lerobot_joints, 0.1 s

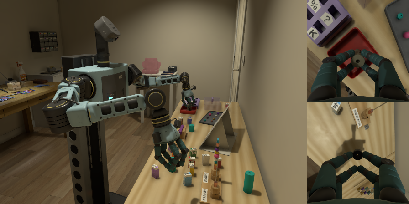R joints 80 57 -71 92 -109 86 -137, 581 -321 172, 34 -6 -94, 93 -16 34, 18, tips 19 -17 130, 19 17 131, -19 6 127, -19 -7 127. L joints -42 57 54 96 -123 88 -50, 298 659 60, 12 22 -97, 88 -48 0, 12, tips 19 14 131, 19 -14 130, -19 -15 130, -19 15 130. Torso joints 656. Base. Camera 826 -926 575, -45 85 -28, 89 46 -1
{"right_j1.pos": 80.5, "right_j2.pos": 57.1, "right_j3.pos": -71.2, "right_j4.pos": 92.1, "right_j5.pos": -108.5, "right_j6.pos": 86.1, "right_j7.pos": -137.3, "right_grip.pos": 16, "right_thumb_x.pos": 18.8, "right_thumb_y.pos": -17.4, "right_thumb_z.pos": 130.4, "right_index_x.pos": 18.6, "right_index_y.pos": 17.0, "right_index_z.pos": 130.9, "right_middle_x.pos": -18.6, "right_middle_y.pos": 5.6, "right_middle_z.pos": 126.8, "right_ring_x.pos": -18.6, "right_ring_y.pos": -6.9, "right_ring_z.pos": 127.2, "left_j1.pos": -41.6, "left_j2.pos": 57.1, "left_j3.pos": 54.1, "left_j4.pos": 96.0, "left_j5.pos": -122.7, "left_j6.pos": 88.1, "left_j7.pos": -49.9, "left_grip.pos": 11, "left_thumb_x.pos": 18.9, "left_thumb_y.pos": 13.9, "left_thumb_z.pos": 130.6, "left_index_x.pos": 18.6, "left_index_y.pos": -14.3, "left_index_z.pos": 130.4, "left_middle_x.pos": -18.6, "left_middle_y.pos": -15.0, "left_middle_z.pos": 130.5, "left_ring_x.pos": -18.6, "left_ring_y.pos": 14.6, "left_ring_z.pos": 130.4, "t1.pos": 655.9, "forward.pos": 0.0, "left.pos": 0.0, "turn_left.pos": 0.0}

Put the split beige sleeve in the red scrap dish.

{"right_j1.pos": 80.5, "right_j2.pos": 57.1, "right_j3.pos": -71.2, "right_j4.pos": 92.1, "right_j5.pos": -108.5, "right_j6.pos": 86.1, "right_j7.pos": -137.3, "right_grip.pos": 3, "right_thumb_x.pos": 18.8, "right_thumb_y.pos": -5.9, "right_thumb_z.pos": 126.6, "right_index_x.pos": 18.6, "right_index_y.pos": 0.1, "right_index_z.pos": 124.1, "right_middle_x.pos": -18.6, "right_middle_y.pos": -0.1, "right_middle_z.pos": 124.1, "right_ring_x.pos": -18.6, "right_ring_y.pos": -2.2, "right_ring_z.pos": 125.0, "left_j1.pos": -41.6, "left_j2.pos": 57.1, "left_j3.pos": 54.1, "left_j4.pos": 96.0, "left_j5.pos": -122.7, "left_j6.pos": 88.2, "left_j7.pos": -49.9, "left_grip.pos": 31, "left_thumb_x.pos": 18.9, "left_thumb_y.pos": 25.3, "left_thumb_z.pos": 130.5, "left_index_x.pos": 18.6, "left_index_y.pos": -25.9, "left_index_z.pos": 130.4, "left_middle_x.pos": -18.6, "left_middle_y.pos": -25.7, "left_middle_z.pos": 130.5, "left_ring_x.pos": -18.6, "left_ring_y.pos": 25.4, "left_ring_z.pos": 130.5, "t1.pos": 655.9, "forward.pos": -0.1, "left.pos": 0.0, "turn_left.pos": 0.0}
